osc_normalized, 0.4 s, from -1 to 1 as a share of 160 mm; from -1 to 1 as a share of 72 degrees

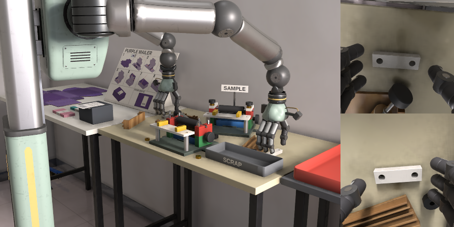R 670 -238 38, 0 -1 -100, -95 -32 0, 84, tips 0 -50 145, 23 49 146, 0 51 147, -23 48 147. L 541 380 39, 0 0 -100, 95 32 -1, 84, tips 0 50 145, 23 -49 147, 0 -52 147, -23 -49 147. Base. Camera -175 -1300 485, 38 89 -25, 92 -40 -1

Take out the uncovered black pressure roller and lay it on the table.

[0.002, 0.000, -0.002, 0.000, 0.000, 0.000, -0.32, 0.000, 0.000, 0.000, 0.000, 0.000, 0.000, 0.000, -0.006, 0.001, 0.000, 0.000, 0.000, -0.005, -0.022, 0.145, 0.000, 0.000, 0.000, -0.13, 0.000, -0.062, 0.000, 0.000, 0.051, -0.004, 0.000, 0.036, -0.004, 0.000, 0.051, -0.004, 0.000, 0.000, 0.000]
